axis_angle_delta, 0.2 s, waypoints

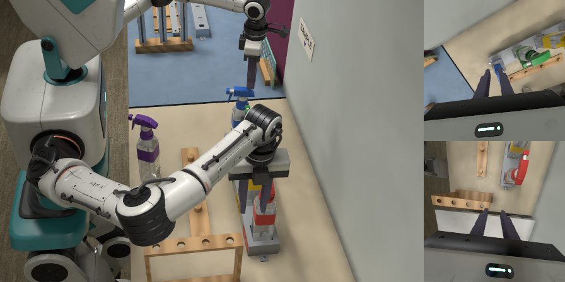R 479 -280 327, 0 0 -100, 100 -3 0, 36. L 578 242 293, 0 0 -100, -30 -95 0, 24. Base. Camera 268 -1012 1241, 11 72 -68, 99 -13 2

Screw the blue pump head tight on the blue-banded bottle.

right position: 0.0 0.0 0.0
left position: -1.9 -0.7 0.5; rotation: -0.28 0.86 0.43 0.2; gripper: 4.2
base: 0.0 0.0 0.0
